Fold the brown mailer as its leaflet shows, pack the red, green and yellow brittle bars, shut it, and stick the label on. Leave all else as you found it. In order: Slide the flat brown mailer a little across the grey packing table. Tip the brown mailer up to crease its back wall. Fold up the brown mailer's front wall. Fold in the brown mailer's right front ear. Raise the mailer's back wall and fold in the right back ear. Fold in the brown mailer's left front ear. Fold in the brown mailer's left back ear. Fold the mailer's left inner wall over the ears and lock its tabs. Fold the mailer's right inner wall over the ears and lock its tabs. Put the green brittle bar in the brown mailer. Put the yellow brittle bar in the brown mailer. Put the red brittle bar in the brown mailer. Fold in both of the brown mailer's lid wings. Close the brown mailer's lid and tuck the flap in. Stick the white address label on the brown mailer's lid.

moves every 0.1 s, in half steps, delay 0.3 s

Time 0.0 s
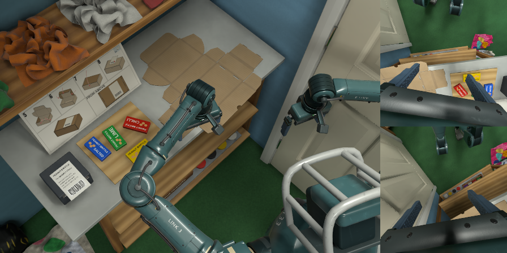C562 R596790408499600500408499460110e671746406 L517794404500600499408500460110e478750341

hold
R500494500 L500494500
R500482500e500482500 L500482500e500482500
R500464500e500464500 L500464500e500464500
R500452500e500454500 L500452500e500454500
R500448500e500454500 L500448500e500452500
R500450500e500452500 L500450500e500452500
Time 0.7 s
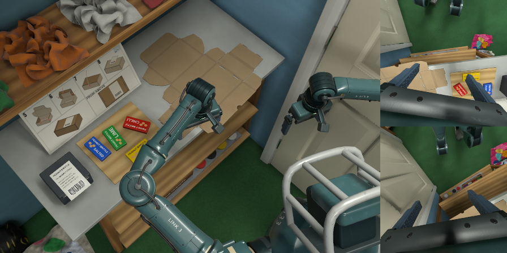C562 R596787408499600500408499460110e671745406 L517792404500600499408500460110e478749341

R500452500e500452500 L500450500e500452500
R500456500e500454500 L500456500e500454500
R500468500e501460502 L500468500e497460500
hold
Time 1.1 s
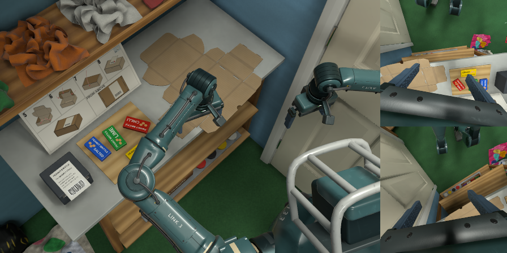C562 R596775408499600500408499460110e671732406 L517779404500600500408500460110e478736341

hold
hold
hold
hold
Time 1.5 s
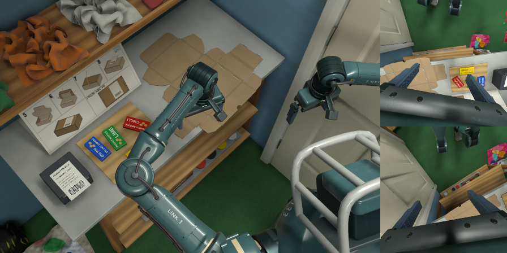C562 R596771408499600500408499460110e671727406 L517776404500600499408500460110e478731341

B501501500
B507505502
B519513506
B530521510
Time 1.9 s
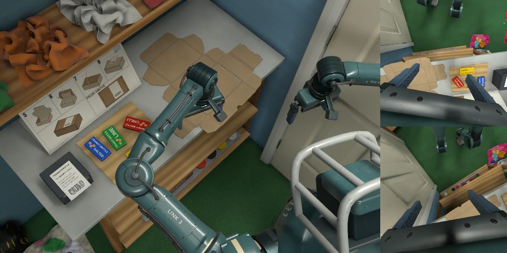C562 R596771408499600500408499460110e671727406 L517776404500600500408500460110e478731341

B536526512
B533524511
B524517508
R503498498 B511508504
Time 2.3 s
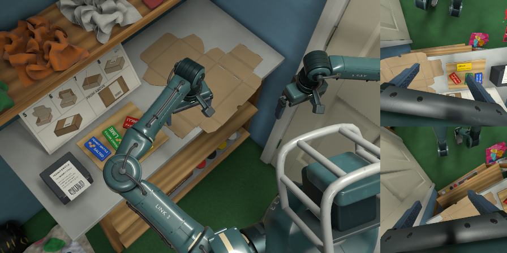C562 R582771415499600500409499458110e657727415 L503776409500600500409500458110e466731345

hold
hold
hold
hold
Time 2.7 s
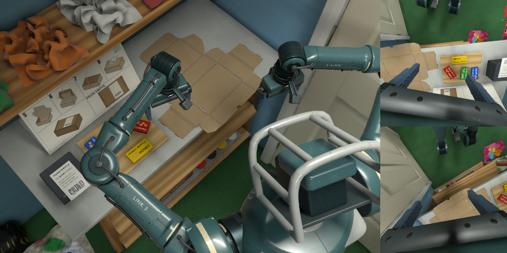C562 R573771419499600500410499456110e648727420 L494776412500600499410500456110e458731347

hold
hold
R488530535502502506460 L515520511506512515460
R476560571502504513460 L529540524513524532460
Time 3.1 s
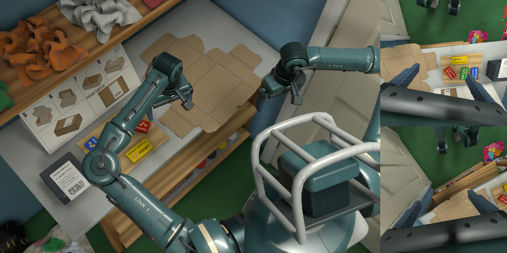C562 R574771418499600500410499456110e649727419 L495776411500600499410500456110e459731347

R472576588503504518460 L538550529514532541460
R474572587504504517460 L535546529514532541460
R470572585504504517460e493536510 L535546529516530540460
R468574586505504518460e490534510 L536546531515530538462
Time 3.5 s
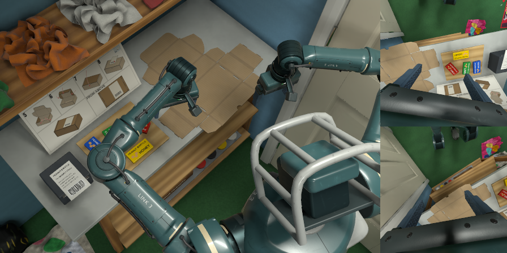C562 R570781430491600501409493458087e649733421 L500782415482598507406485469091e463731352

R466572583505504518460 L539546531513532540500
R461568577505504518460 L540544528514532541500
R456566570504504517460 L540542528516530540500
R456564566504504517460 L538540529515530538500e564506538
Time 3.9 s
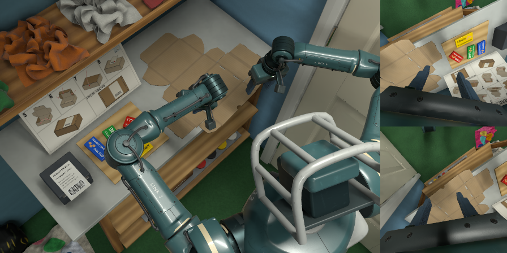C562 R563796447480598504410483461051e646741423 L507792422458588524409460487055e473731361

R451562562505504518467 L541538530515530538500e567506536
R448562559505504518500 L541536530516530540500
R445558554505504518500 L545538529516530540500
R443558550505504518500 L549540531513532540500
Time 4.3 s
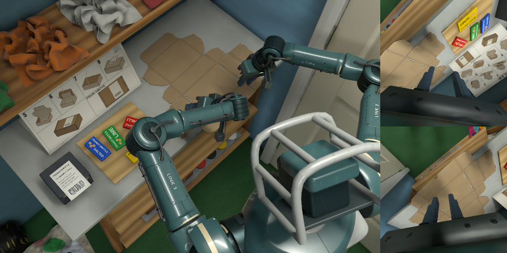C562 R554809461468595507411473463015e639749426 L516800428443569544423436501044e487733370

R441558552505504518500 L552540532513532540500e569548525
R446554548504504517500 L552538529515530538500e557566518
R463534531 L555538530515530538500e549578514
Re483508500 L555534530515530538500e546580507
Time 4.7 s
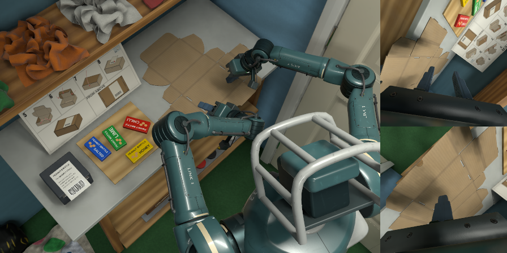C562 R542821472457590511414464464000e629758427 L526808435438545564446416508044e502740376

R498498501 L557534528516532540500e542578500
R502502499501502502500 L557536526514532541500e541578496
L558536527514532541500e540576491
L555534525514530537500e532570487
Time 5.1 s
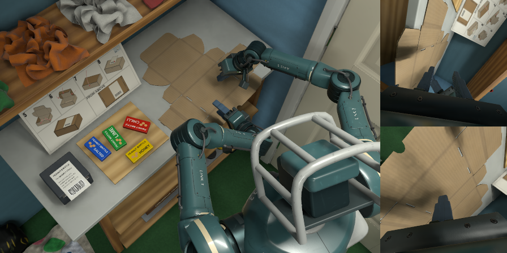C562 R538826476454588512415461464000e624762427 L536815440443524579470405507044e510753378

R498498501 L535522515509520523500e519546489
L511508505
hold
hold
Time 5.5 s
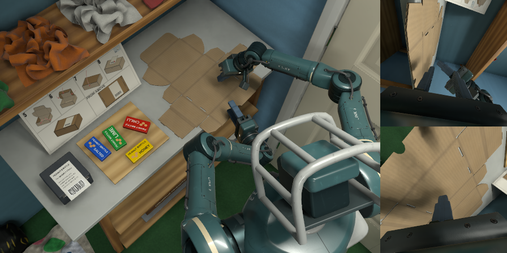C562 R538826476453587513415460465000e625762427 L548822445459500591500400500044e519770376

R492520503 L516516484e503524493
R483542504 L528532470e507548485
R482550503 L525548473e508566477
R485542503 L512554486e504570470
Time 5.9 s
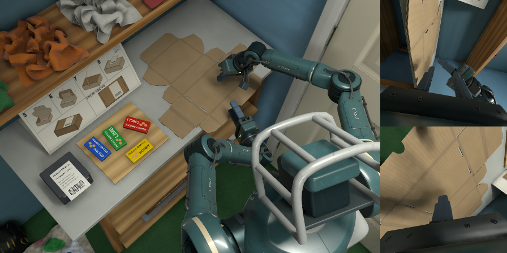C562 R537827476453587513415460465000e623763427 L550824444460500591500400500044e520772375

R491534501 L500554497e504564470
R497526502 L489546508e499550474
R500514500 L475530520e489534481
R503512498 L470516526e482520488
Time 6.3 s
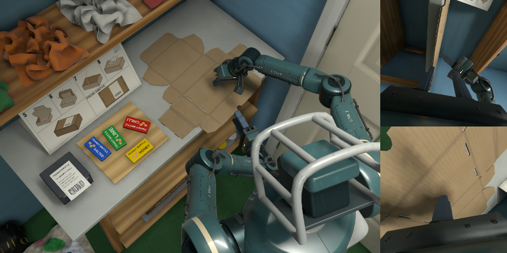C562 R534836477453587513415460465000e618768426 L553834441459500591500400500044e521786369

R516512484 L479506519e485508496
R530512466 L493502507
R539512455
R541512451
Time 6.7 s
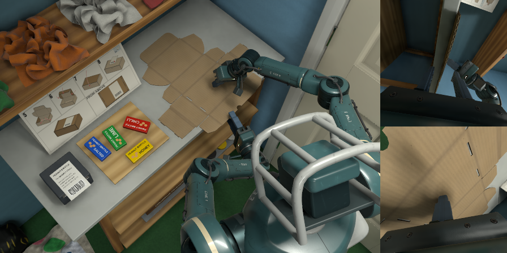C562 R535837476453587514416460465000e619768426 L548838445459500591500400500044e519791367

R540514452e552486497
R539514455
R532514462
R526514472
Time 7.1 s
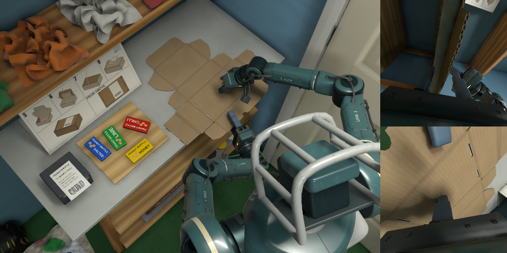C562 R541837469452587514416459465000e628767426 L548838445459500591500400500044e518791367

R518514480
R511510487
R507488490
R504464492
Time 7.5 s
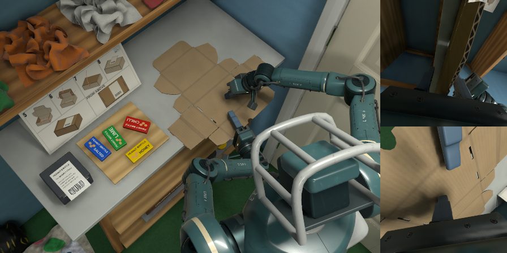C562 R546836463452586515416459465000e636764425 L548838444459500591500400500044e518791367

R502462499
R500482500
hold
hold
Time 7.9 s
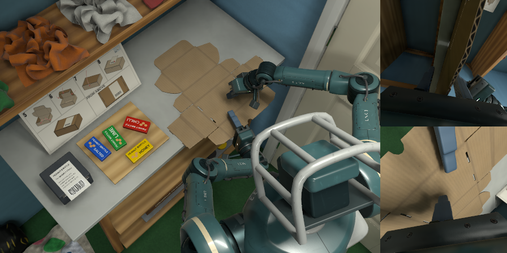C562 R547831462453587513415460465000e639761425 L548838445459500591500400500044e518791367

R512442482484520526500 L492500496500490500472e506512491
R526384464469540549500 L485500493500482500500e511522485
R536358457463546555500 L484500492501478502500e518526480
R533366452464540553500 L484500492500480500500e517526483
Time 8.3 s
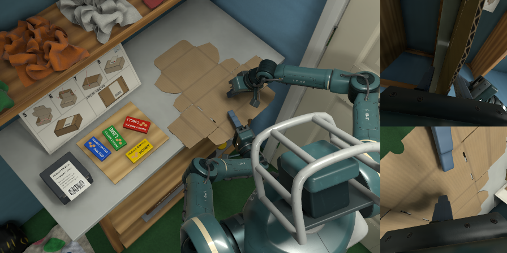C562 R547827461448585512416453471000e642761425 L547838445457500590500400500040e519792366

R530372449464534550500 L488502496500486500500e511516487
R526376454467532550500 L491502501500494500484e504510492
R500384490480528555500
R474392528496528559500
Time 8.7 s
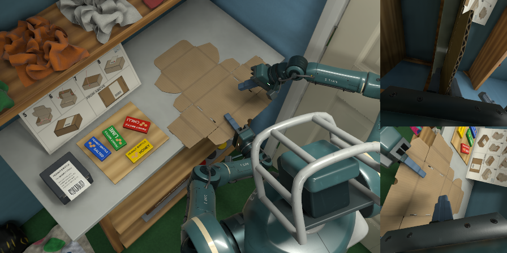C562 R554802453426566512434425505000e660757417 L544838443446500584500400500016e521796363

R471392550504528561500
R481386553505528563500e498496501
R500380552506528567500e500474503 Le500498500
R514372551508530570500e498474504
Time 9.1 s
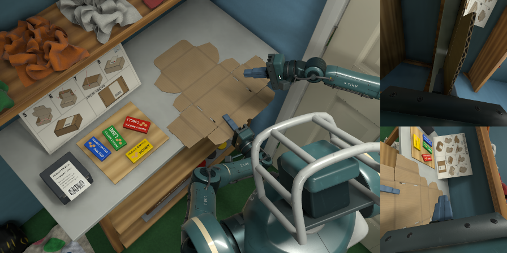C562 R552775454408529525477406525000e672755409 L544839444445500583500400500003e522797362

R536368548509530575500e500492500
R555376547508530573500e502504499
R556416544489524564500 L502486499490500490500e472496505
R543468548461516549500 L503462498477500477500e439486511
